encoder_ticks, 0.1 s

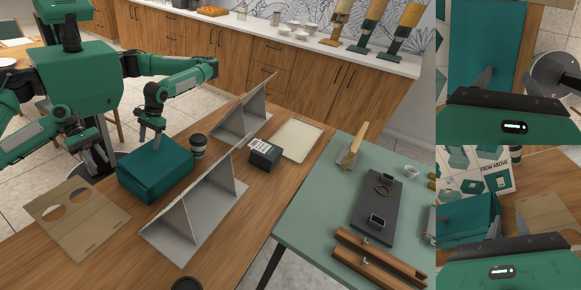R joints 62 41 -61 136 -155 91 67, 559 -122 924, 84 16 -52, 17 -99 -3, 32. L joints 97 40 -90 115 -86 72 -2, 536 75 902, 14 -32 -94, -97 -23 -6, 70. Torso joints 481. Base. Camera 1252 -244 1529, -55 55 -63, 65 75 8
2755,2517,1351,3597,289,3082,2815,32,3156,2505,1028,3352,1072,2868,2022,70,481,0,0,2048

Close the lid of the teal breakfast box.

2755,2517,1351,3597,289,3082,2815,32,3124,2499,1044,3290,1177,2889,1970,70,481,0,0,2048
